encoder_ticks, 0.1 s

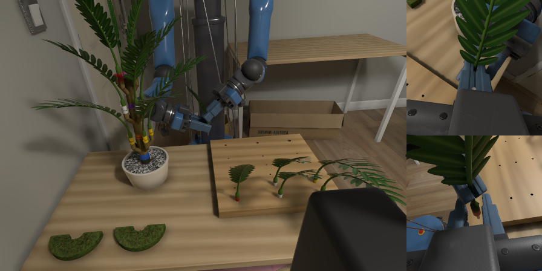R joints 11 14 85 67 -100 -84, 527 -96 820, 6 91 -40, 100 -7 -1, 24. L joints -20 9 104 40 -72 -45, 528 -94 858, 32 -77 -55, -92 -38 0, 4. Torso joints 578. Base. Camera 1266 -165 1264, -84 6 -55, 11 99 -6
2173,2204,3015,2812,909,1089,24,1818,2152,3232,2503,1226,1534,4,578,0,0,2048

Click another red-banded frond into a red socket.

2173,2204,3015,2812,909,1089,0,1818,2152,3232,2503,1226,1534,0,578,0,0,2048
